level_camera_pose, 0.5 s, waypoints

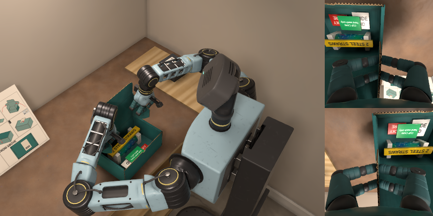R -69 1119 1000, -14 98 11, -62 0 -79, 0, tips 19 -8 106, 19 5 104, -19 6 105, -19 -7 105. L -210 1121 813, -14 98 10, -59 0 -81, 0, tips 19 8 106, 19 -5 106, -19 -7 107, -19 7 106. Base. Camera 1311, 1 74 67, 100 -2 0
R483780500486598511438500421000t500500500i500500500m500500500r500500500 L448780453486598510441500419000t500500500i500500500m500500500r500500500 B500500500

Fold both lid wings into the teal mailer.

R489788495456582535437499423000t500505497i500494494m500492493r500510493 L454789449454582534442502418000t500495496i500508494m500510492r500490492 B500500499
